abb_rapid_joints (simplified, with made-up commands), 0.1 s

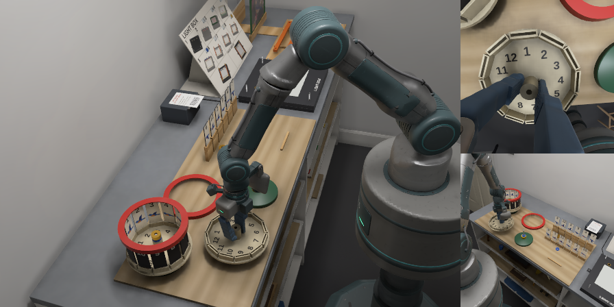R joints -10 40 113 -1 27 -130, 526 86 73, 0 0 -100, -64 -77 0, 25. Torso joints 260. Base. Camera 455 1032 1175, 6 -75 -65, -100 -2 -7
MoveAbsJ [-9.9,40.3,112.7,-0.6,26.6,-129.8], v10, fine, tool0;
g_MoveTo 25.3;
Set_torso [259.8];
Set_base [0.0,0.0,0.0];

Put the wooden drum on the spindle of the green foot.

MoveAbsJ [-5.3,33.5,115.9,-0.4,30.4,-134.5], v400, fine, tool0;
g_MoveTo 0.3;
Set_base [0.0,-0.1,0.0];
